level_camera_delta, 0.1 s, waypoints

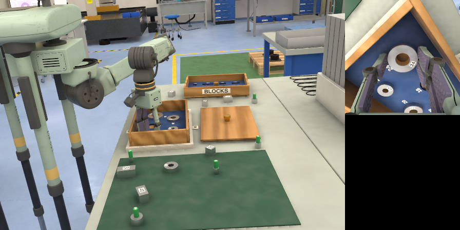R -110 468 1022, 0 100 0, -75 0 66, 51. Base. Camera 1357, -3 38 93, 100 8 0

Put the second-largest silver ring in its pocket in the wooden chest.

R500500500499500500510 B500500500
